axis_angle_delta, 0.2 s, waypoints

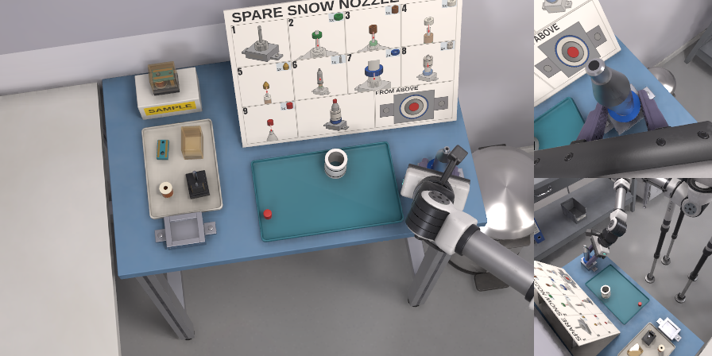R 717 -277 913, 56 -38 -74, -56 -83 1, 45. Camera 218 137 2465, 35 -6 -94, -28 -96 -4

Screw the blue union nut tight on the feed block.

position: 0.0 0.0 0.0; rotation: 0.00 -0.03 -1.00 27.9; gripper: 3.9
